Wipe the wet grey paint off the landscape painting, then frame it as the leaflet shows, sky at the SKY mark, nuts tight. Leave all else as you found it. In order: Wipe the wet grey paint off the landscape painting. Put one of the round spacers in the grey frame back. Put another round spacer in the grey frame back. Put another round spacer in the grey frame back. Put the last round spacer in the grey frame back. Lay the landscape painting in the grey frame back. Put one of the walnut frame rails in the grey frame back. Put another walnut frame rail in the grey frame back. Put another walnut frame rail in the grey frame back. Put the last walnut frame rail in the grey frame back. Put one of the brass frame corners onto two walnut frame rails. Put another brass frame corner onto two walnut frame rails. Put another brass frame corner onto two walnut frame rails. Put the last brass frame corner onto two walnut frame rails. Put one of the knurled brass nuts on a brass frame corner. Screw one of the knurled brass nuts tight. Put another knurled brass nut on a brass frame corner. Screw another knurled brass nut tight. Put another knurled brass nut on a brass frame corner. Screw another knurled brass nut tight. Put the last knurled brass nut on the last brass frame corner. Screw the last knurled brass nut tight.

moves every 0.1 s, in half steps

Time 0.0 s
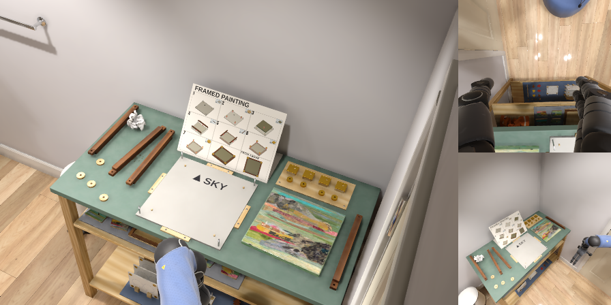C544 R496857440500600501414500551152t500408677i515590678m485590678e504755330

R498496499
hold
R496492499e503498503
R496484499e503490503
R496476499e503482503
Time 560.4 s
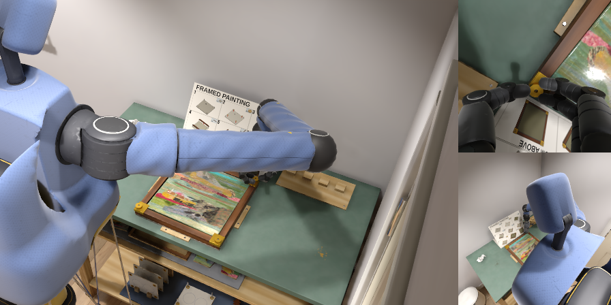C544 R552880600500600500400500501013t500481658i515516660m485517660e576746506

R499496502501602498500
R499496502500604500500e498516495
R499496502500604500500
R499496502500602500500
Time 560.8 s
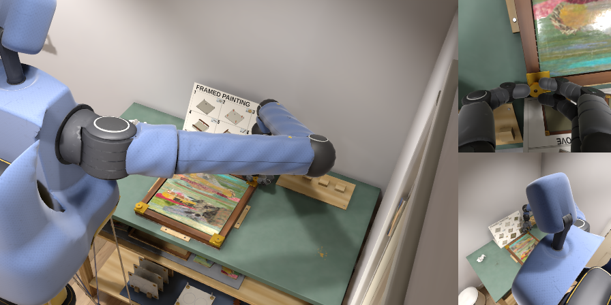C544 R552880600500600500421500561013t500481658i515516660m485517660e576749505

R499496502500602500500
R500494500500602500500e498516495
R500494500500602500500
R500496500501602498500
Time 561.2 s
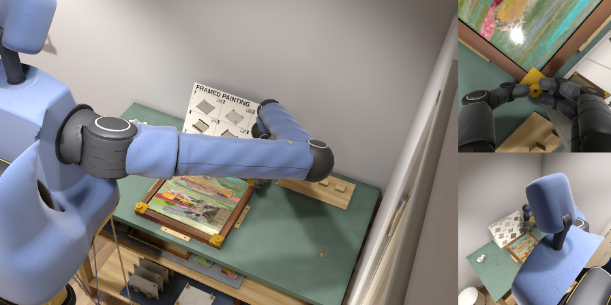C544 R552880600500600500492500600013t500480658i515515660m485516660e576753503

R500494500501602498500e497516497
R498494499500602500500
R497496501500602500500
R498496499500590500500t500502499i500498499m500497498
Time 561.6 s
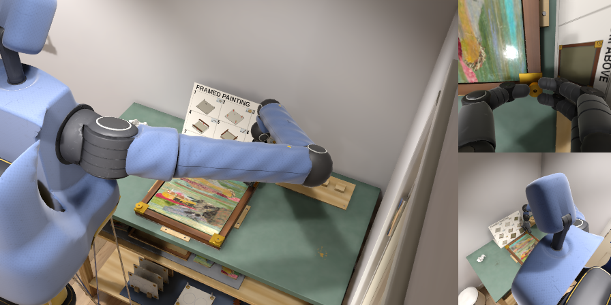C544 R551880600500600500561500579013t500480658i515515659m485516660e575757502

R498494499500570500500t500501500i500501500m500500501e498508499
Rt500499500i500502500m500502500
R499496497501490498500t500497500i500503500m500503500
R499498497501448498500t500496500i500504500m500504499
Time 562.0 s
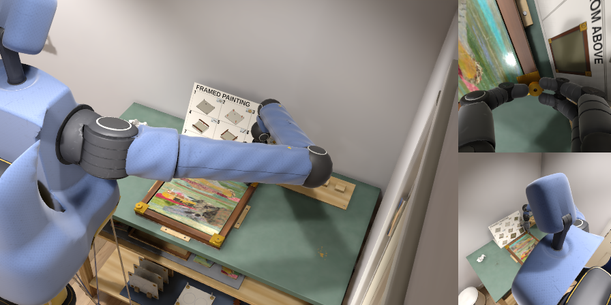C544 R552879600500600500571500571017t500478658i515517660m485518660e575757502

R499498497500420500500t500496500i500504500
R498496499500404500500t500499500i500504500m500503500e502488507
R501496498500398500500m500502500
R500496500500398500500i500502500
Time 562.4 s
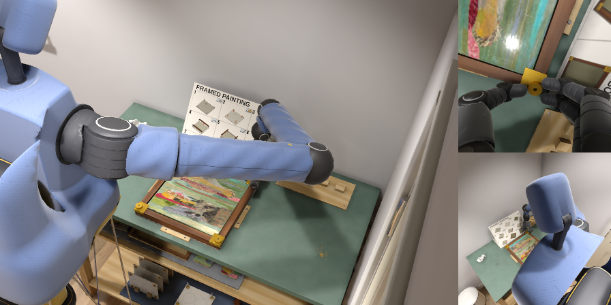C544 R552880600500600500509500600023t500476658i515521660m485522660e575755502

R501496498500398500500e503482510
R500496500500398500500
R500496500500398500500
R497496501500400500500
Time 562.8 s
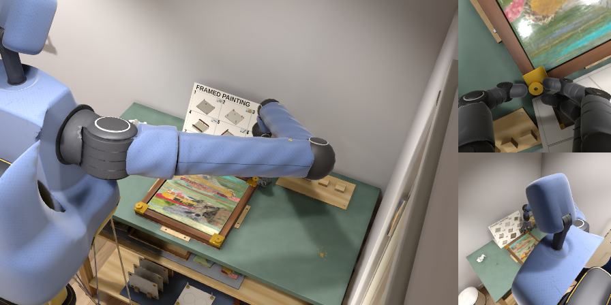C544 R553879600500600500447500585023t500476658i515522660m485522660e576751504

R497496501500400500500e501484509
R498498499500398500500
R499496502500398500500
R499498502500398500500e501480515
